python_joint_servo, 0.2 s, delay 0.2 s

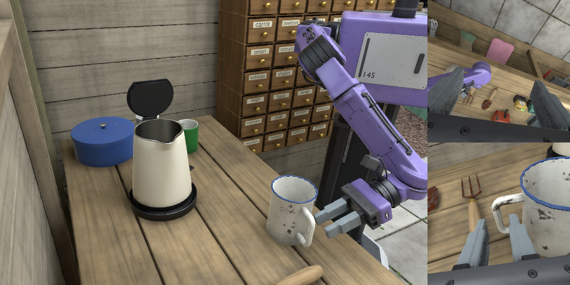R joints 95 -4 46 67 23 115 96, 621 -133 889, 51 -75 -42, -82 -57 0, 30. L joints 152 55 70 118 -16 -110 65, 379 163 1220, 21 -13 -97, 53 85 0, 94. Torso joints 750. Camera 1189 -200 1360, -83 -27 -48, -33 95 3
right.servo_j([1.655, -0.073, 0.811, 1.178, 0.400, 2.008, 1.681])
right.gripper.move(0.030)
left.servo_j([2.657, 0.952, 1.223, 2.065, -0.286, -1.912, 1.138])
left.gripper.move(0.094)
torso.move(0.750)

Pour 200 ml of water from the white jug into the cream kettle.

right.servo_j([1.871, 0.026, 0.959, 1.431, 0.526, 2.104, 1.608])
right.gripper.move(0.070)
